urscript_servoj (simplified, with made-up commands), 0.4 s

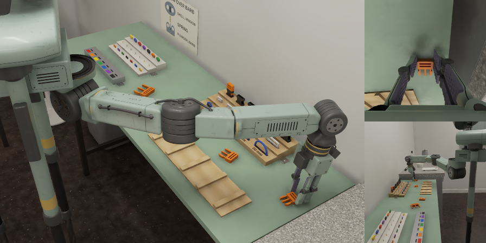R joints 53 101 -103 47 -76 98 -17, 780 -344 24, -17 -3 -98, 17 -98 0, 33. Torso joints 582. Base. Camera 259 -1084 901, 20 77 -60, 97 -25 0
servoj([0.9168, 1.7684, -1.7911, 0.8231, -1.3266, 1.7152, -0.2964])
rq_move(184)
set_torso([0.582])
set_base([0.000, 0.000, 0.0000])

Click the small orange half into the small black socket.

servoj([0.9134, 1.7858, -1.7843, 0.8132, -1.3199, 1.7344, -0.3023])
rq_move(201)
set_base([0.000, 0.000, 0.0001])
